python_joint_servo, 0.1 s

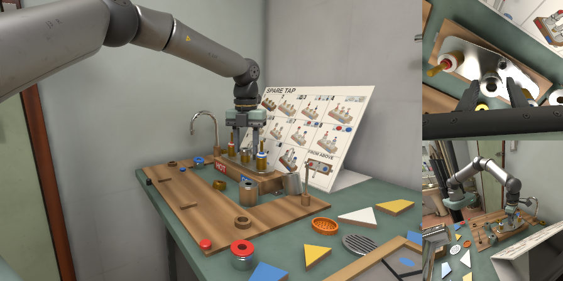R joints -18 61 -44 64 42 69 148, 705 -32 90, 1 1 -100, 14 -99 -1, 45. Torso joints 461. Base. Camera 76 -345 285, 80 56 -23, 56 -82 -4
arm.servo_j([-0.321, 1.061, -0.775, 1.125, 0.725, 1.207, 2.577])
arm.gripper.move(0.045)
torso.move(0.461)
base.move(0.000, 0.000, 0.000)

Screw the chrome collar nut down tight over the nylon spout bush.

arm.servo_j([-0.295, 1.041, -0.709, 1.113, 0.654, 1.197, 2.257])
